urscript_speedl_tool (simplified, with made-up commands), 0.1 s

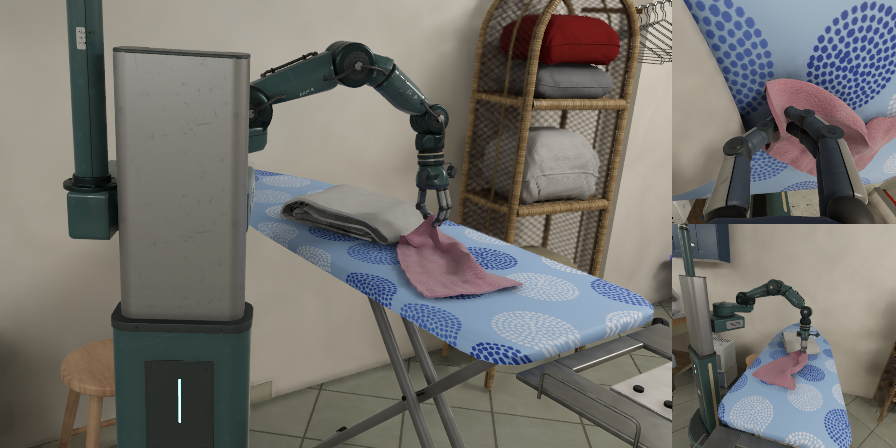R 244 421 1472, 13 99 -11, 74 -17 -65, 1, tips 0 -8 123, 10 7 123, -10 8 124. Camera 1385, 2 29 96, 100 -6 0

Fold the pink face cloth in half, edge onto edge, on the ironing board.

speedl(in_tool([0.048, 0.060, -0.022, 0.09, 0.10, -0.16]), a=5)
rq_move(255)
set_thumb([0.000, 0.000, 0.000])
set_index([0.000, 0.000, 0.000])
set_middle([0.000, 0.000, 0.000])
